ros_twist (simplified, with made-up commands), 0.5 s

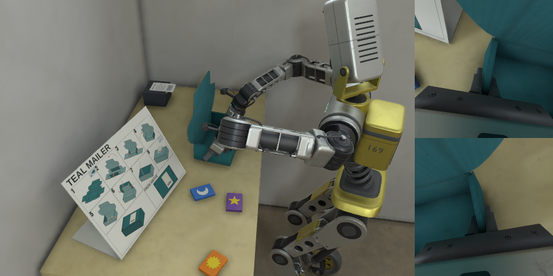R 530 -90 25, 48 7 -88, 15 -99 0, 9. L 499 138 27, 50 8 -86, 15 -99 0, 9. Base. Camera 23 1106 960, 35 -71 -62, -90 -44 0

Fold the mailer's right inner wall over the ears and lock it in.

right_twist: {linear: {x: -0.008, y: -0.024, z: -0.001}, angular: {x: 0.00, y: 0.00, z: -0.23}}
right_gripper: {position: 0.008}
left_twist: {linear: {x: 0.046, y: -0.016, z: 0.002}, angular: {x: 0.00, y: 0.00, z: -0.23}}
left_gripper: {position: 0.008}
cmd_vel: {linear: {x: 0.000, y: 0.000}, angular: {z: 0.000}}
